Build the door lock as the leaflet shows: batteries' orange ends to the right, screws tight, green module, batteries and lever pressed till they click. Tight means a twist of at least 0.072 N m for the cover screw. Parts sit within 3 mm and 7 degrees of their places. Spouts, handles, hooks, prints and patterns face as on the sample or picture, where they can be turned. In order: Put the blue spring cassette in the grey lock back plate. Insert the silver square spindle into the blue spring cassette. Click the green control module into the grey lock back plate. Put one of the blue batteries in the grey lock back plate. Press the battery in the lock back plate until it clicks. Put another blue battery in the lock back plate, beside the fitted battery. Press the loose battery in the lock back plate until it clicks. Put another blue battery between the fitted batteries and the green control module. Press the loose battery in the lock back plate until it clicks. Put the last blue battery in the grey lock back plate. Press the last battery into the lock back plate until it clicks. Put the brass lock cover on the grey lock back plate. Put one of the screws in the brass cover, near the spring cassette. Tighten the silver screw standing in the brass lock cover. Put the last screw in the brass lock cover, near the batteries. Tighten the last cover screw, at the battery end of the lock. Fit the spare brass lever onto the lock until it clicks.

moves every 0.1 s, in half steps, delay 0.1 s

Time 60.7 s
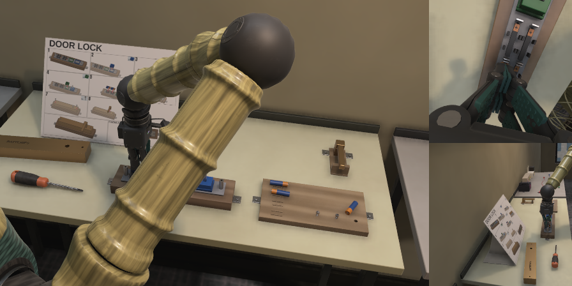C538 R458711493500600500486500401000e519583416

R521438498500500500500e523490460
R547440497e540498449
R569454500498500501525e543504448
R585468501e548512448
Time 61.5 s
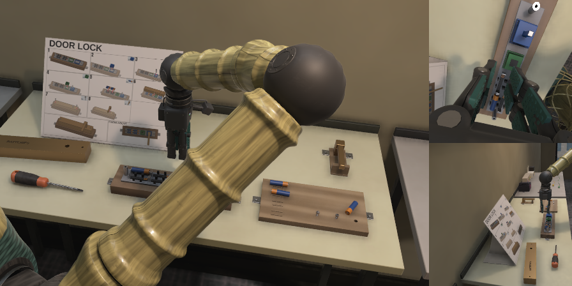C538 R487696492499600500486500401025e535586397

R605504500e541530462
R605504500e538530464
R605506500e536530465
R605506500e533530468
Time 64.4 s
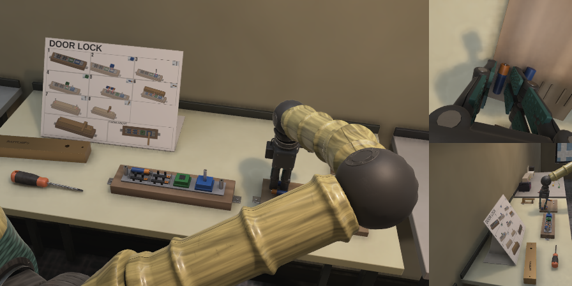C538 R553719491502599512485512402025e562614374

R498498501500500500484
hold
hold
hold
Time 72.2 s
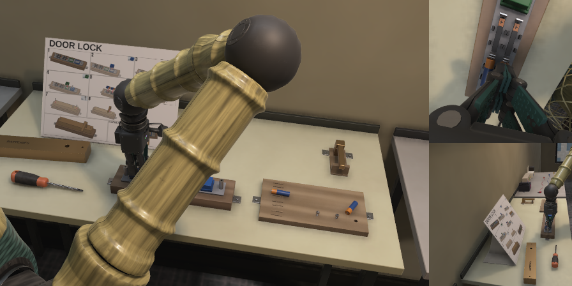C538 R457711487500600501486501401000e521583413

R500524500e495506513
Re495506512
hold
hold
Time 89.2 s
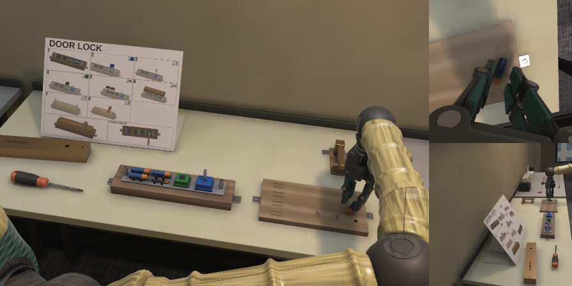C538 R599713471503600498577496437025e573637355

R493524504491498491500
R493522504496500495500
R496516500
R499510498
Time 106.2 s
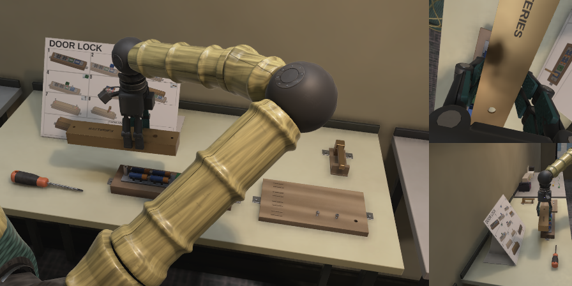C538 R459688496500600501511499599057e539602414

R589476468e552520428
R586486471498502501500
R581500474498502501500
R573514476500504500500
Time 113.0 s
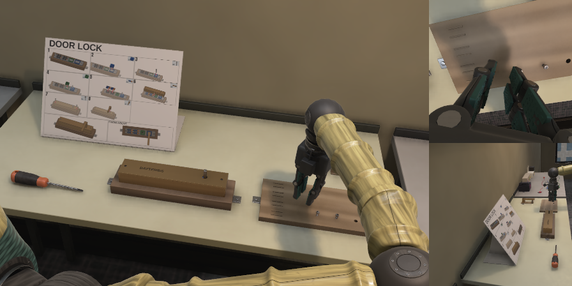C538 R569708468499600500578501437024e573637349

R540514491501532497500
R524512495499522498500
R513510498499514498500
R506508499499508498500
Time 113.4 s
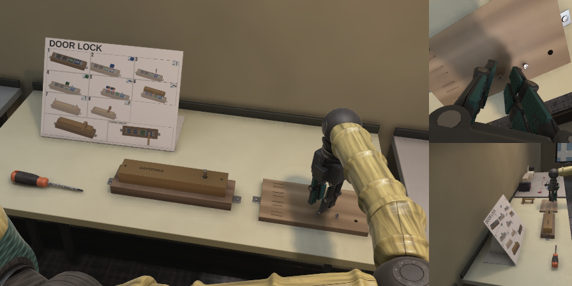C538 R578712467499600500561501421024e573640347

hold
hold
hold
hold
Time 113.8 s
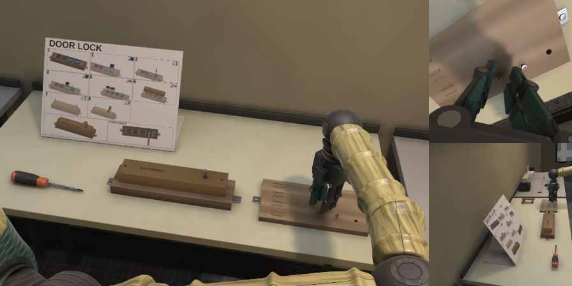C538 R578712467500600500560500420024e573640347

R500510500
R498518501
R498520501
R497516499
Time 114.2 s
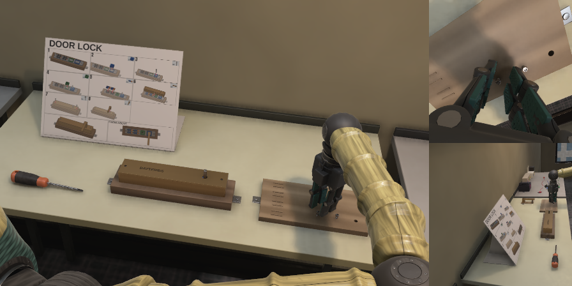C538 R578715467500600500560500420024e573640348

R499512498
R500508500
R498504501
hold
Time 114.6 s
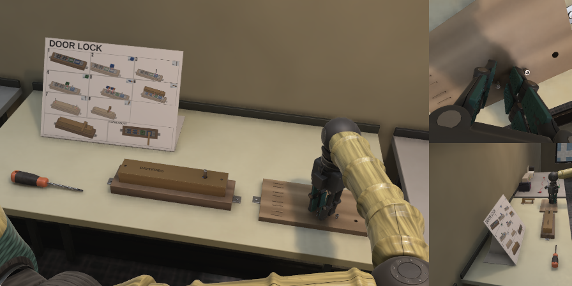C538 R578718467500600500560500420024e574641348

hold
R500498500502500499476
hold
hold
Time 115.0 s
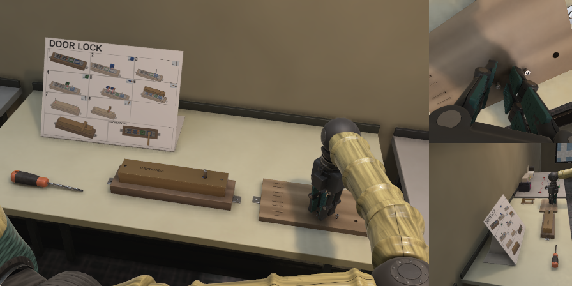C538 R578718467500600501560500420016e574641348

hold
hold
R497498499
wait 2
R498484501
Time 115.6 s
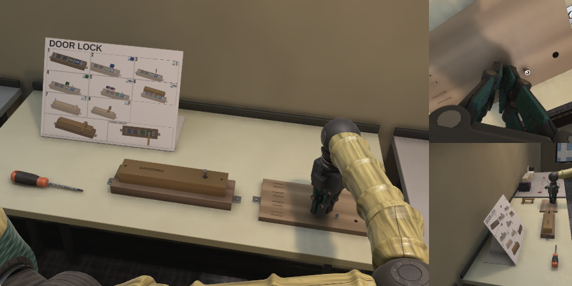C538 R578718467500600501560500420008e574641347

R498470501
R492468502
R482474504
R461478510e496486511
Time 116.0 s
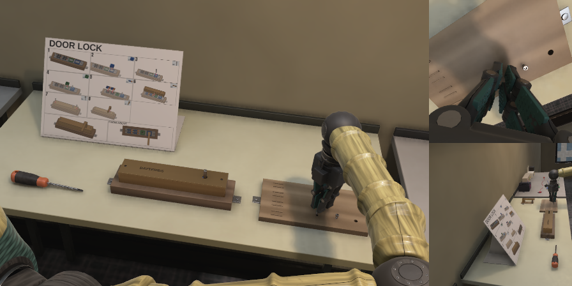C538 R577713467500600501560500420008e573640347

R437478517e495482518
R417476521e493472526
R405472524e489460532
R400472527e487458537
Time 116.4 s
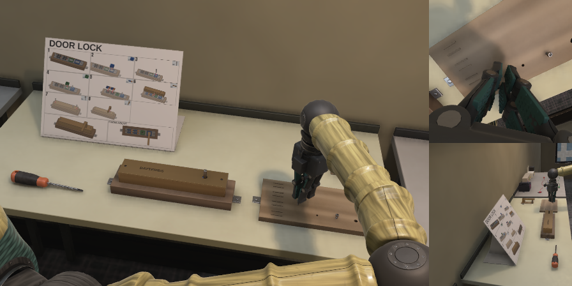C538 R563708471501600500560500420008e572635351

R400472529e485458543
R402474528e484456544
R401474526e481456547
R400474527e477454549
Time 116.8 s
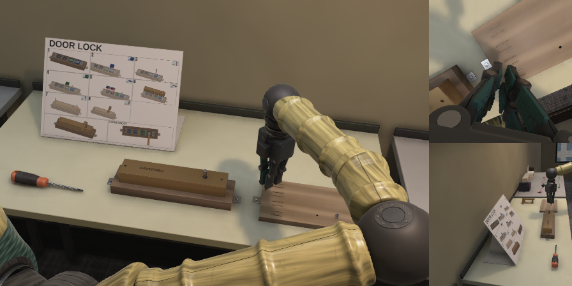C538 R541702477501600500560500420008e569625360

R403476525e476456547
R418480523e479464544
R435488518e482474536
R455500513
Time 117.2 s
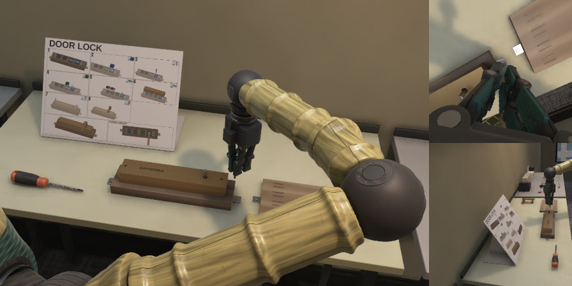C538 R522698482501600500560500420008e564616370

R470506508
R484508503
R494510501
R498508501
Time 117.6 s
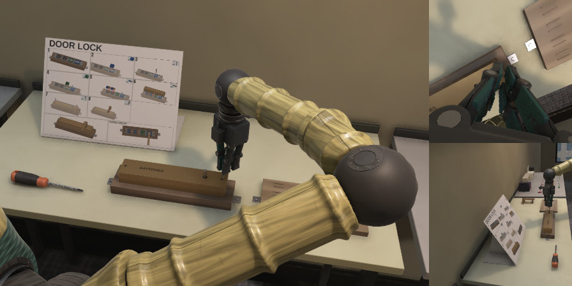C538 R516699483500600500560500420008e561613375

hold
hold
hold
R498500501
R495502503
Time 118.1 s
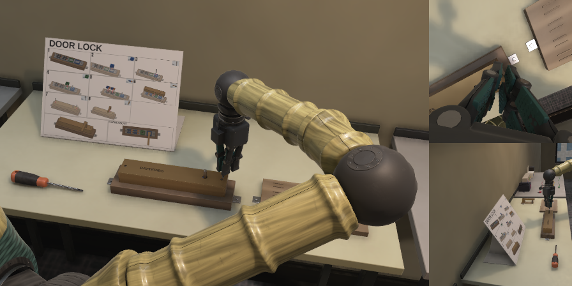C538 R516700483500600500560500420008e561613375

R495506503
R496508502
R498510501
R500510500
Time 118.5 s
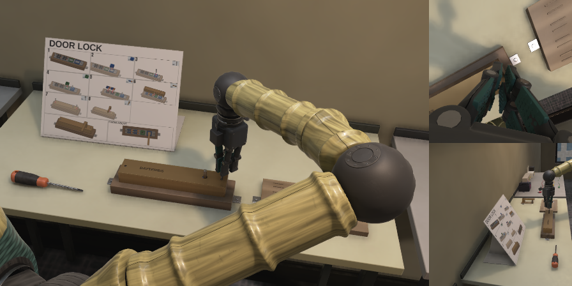C538 R516701484500600500560500420008e561613376

R499510498
R498500501
hold
hold
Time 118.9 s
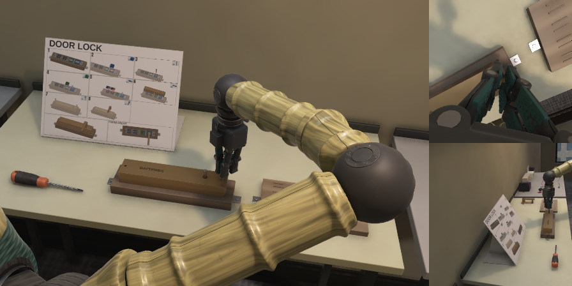C538 R516702484500600500560500420008e561613377

R499500498
hold
hold
R500492500
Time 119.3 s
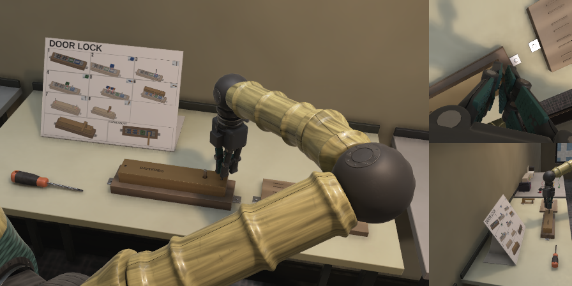C538 R516702484500600500560500420008e561613377

R499486498
R501486497
R504492498
hold
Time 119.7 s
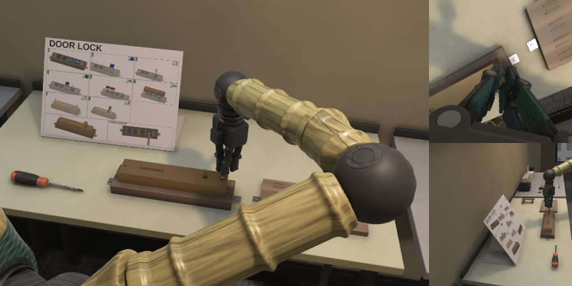C538 R516700483500600500560500420008e561612376

R500498500
hold
hold
hold
R496502500
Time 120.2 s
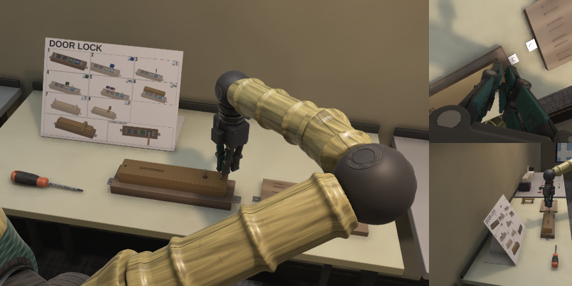C538 R516700483500600500560500420008e561612375

R492504502
R494506501
R496508502
R500510500
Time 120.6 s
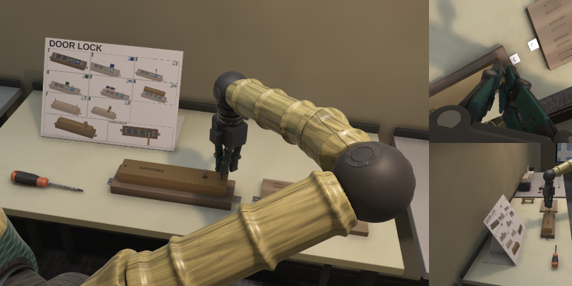C538 R515701483500600500560500420008e561612376

R500510500
R497510499
R497512499
R500512500
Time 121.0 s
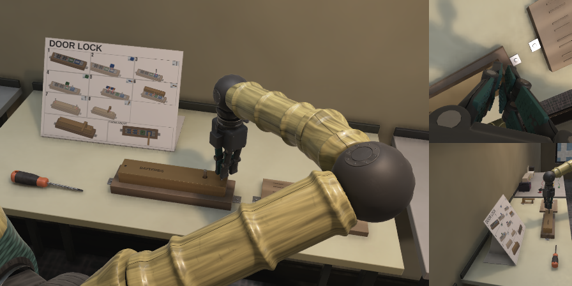C538 R515703483500600500560500420008e561613377

R500510500
R498510501
R497510499e504510503
R499510498
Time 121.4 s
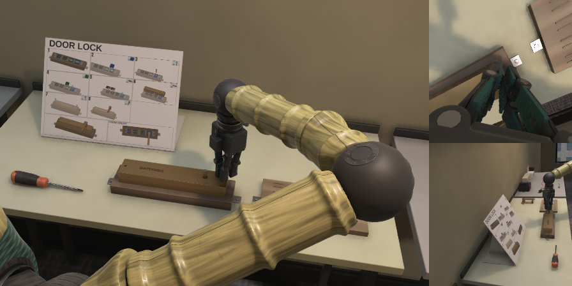C538 R515706484500600500560500420008e561613378

R500510500
R500498500500500500500
hold
hold
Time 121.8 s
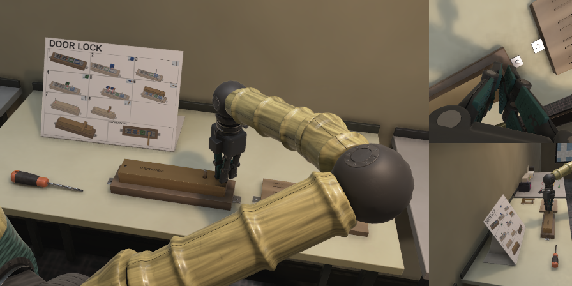C538 R515707484500600501559500420008e561614378

hold
hold
hold
R499498498500500500510
R499498498500498500508
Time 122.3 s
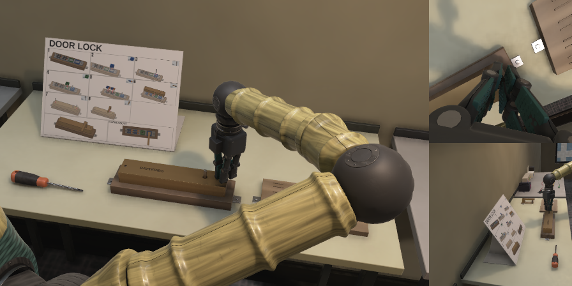C538 R515707484500600501559500420008e561614378

hold
R496498502499480498500
R493496504501448497500
R491496504501420497500e508518503
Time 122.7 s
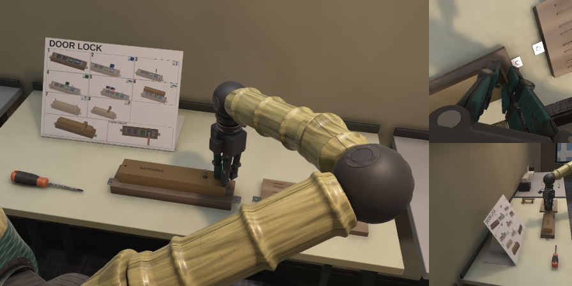C538 R515707484501600501569500428016e561614378

R490498503500406500500e511526504
R490502503500402500500e510524502
R488500503500400500500e508520503
R487498500500400500500e508520503
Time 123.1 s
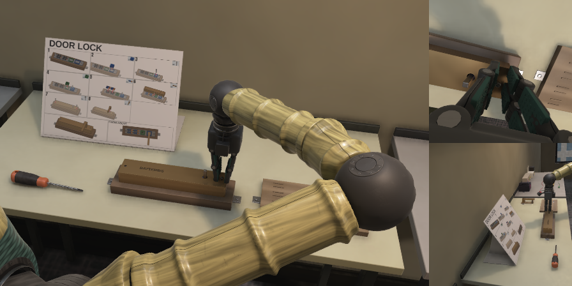C538 R513707484500600502600500491016e563618378

R490500498500408500500e507518501
R492502497499422498484e507516501
R495500498500454500500
R497498499500492500500
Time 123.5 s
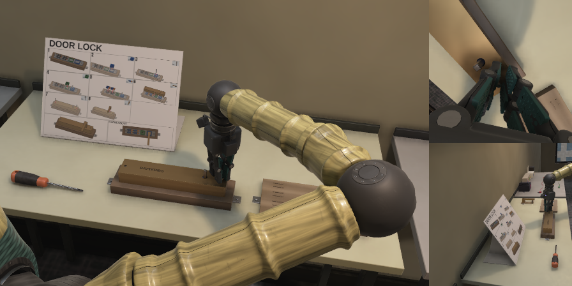C538 R511707484499600502586500552008e565622378

R503498501500540500500
R505498502500578500500e494484501
R507498501500596500500
R509498500500602500500e492480497
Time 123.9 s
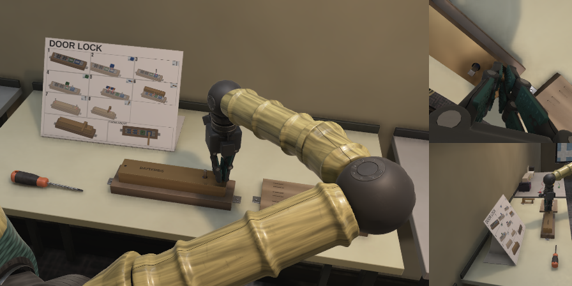C538 R512707484500600502598500517007e564621378

R508498498500602500500e492482497
R509498496500602500500e491480495
R508498494502602499500e490476494
R507498492502600499500e490476494
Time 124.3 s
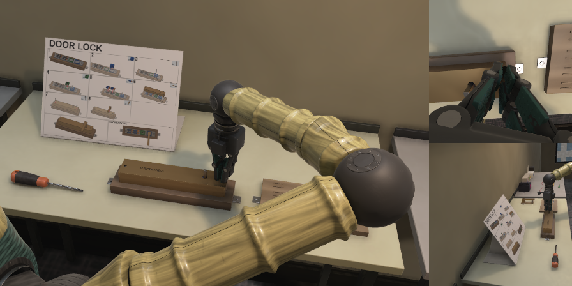C538 R514707484501600501582500443007e562617378

R505498491500600500500e489474496
R504498489500602500500e488474497
R502498490500602500500e485472496
R501498488500600500500e483470497
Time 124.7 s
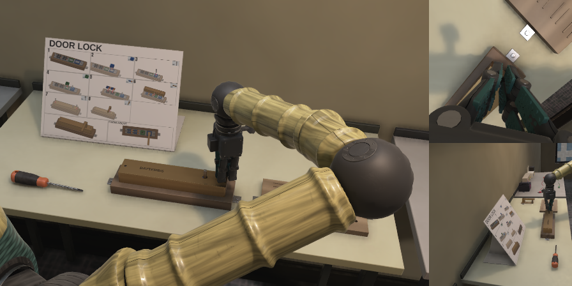C538 R515707482502600501518500402007e560611377

R499498489500600500500e483468497
R497498488500600500500e482468500
R495498489500598500500e479466502
R496498491500574500510e482472500
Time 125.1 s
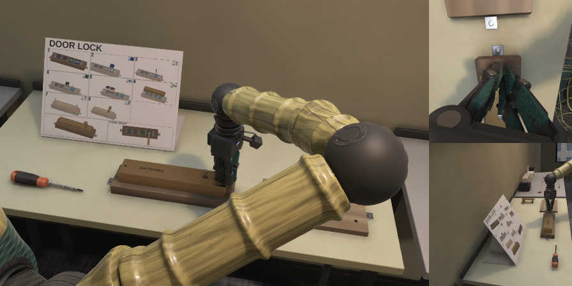C538 R515707480501600499445500416007e556605377

R497496495500534500509
hold
hold
hold
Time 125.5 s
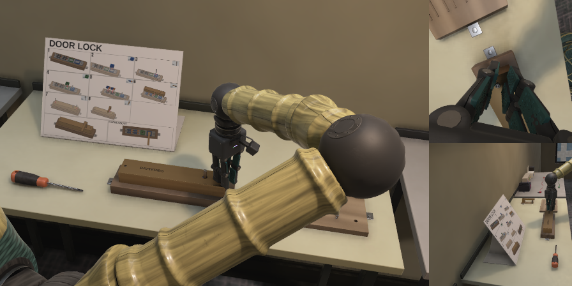C538 R515706479501600499426500432016e554601377

hold
hold
hold
hold
R501500502500472500500
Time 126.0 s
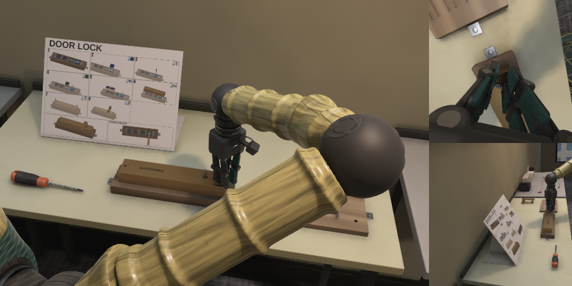C538 R515706479501600499427500432016e554601377

R503500505500442500500e515522499
R504500507500420500500e520532499
R503502510500406500500e519534502
R501500511499400498500e519534502
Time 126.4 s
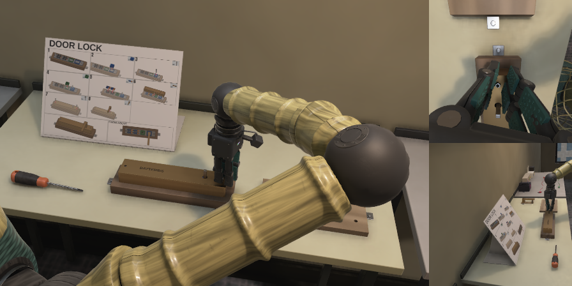C538 R515706480501600500466500406016e556605377

R498498510499398498500e517532503
R498498510500398500500e514528502
R495500509500400500500e512526503
R493500508500400500500e512526505
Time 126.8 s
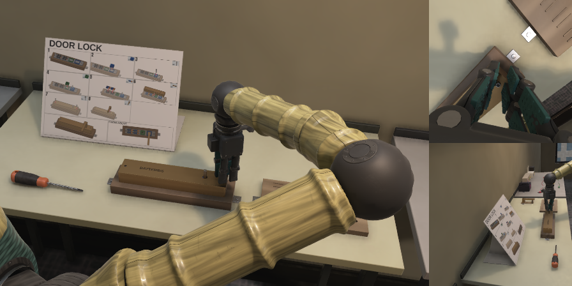C538 R515706483502600501542500409016e560612377

R492500506498398501500e512526505
R492500506500398500500e509522505
R489500505500398500500e509522505
R488500503499402498500e509522505
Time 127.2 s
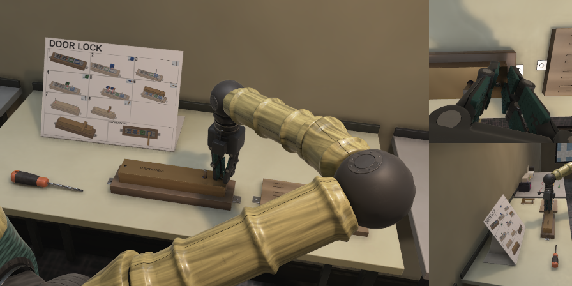C538 R514706484500600502594500465016e563617378

R491500500499414498500e506518504
R493500499500432500484e506514499
R495500498500460500500
R497500499500492500500
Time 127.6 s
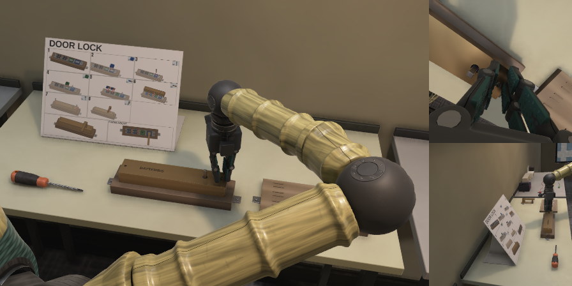C538 R512707484500600502597500523010e564621378

R501500502500528500500
R504500500500558500500
R506500499500580500500e495486498
R508500498500594500500
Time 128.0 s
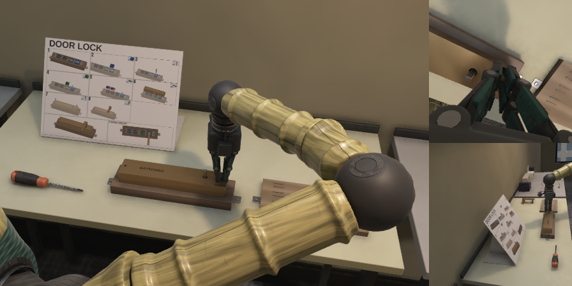C538 R513707484500600502600500495008e564619379

R509500496501600502500e493482495
R509500496502602499500e493482495
R507500492502602499500e491480495
R505500493500600500500e488476495
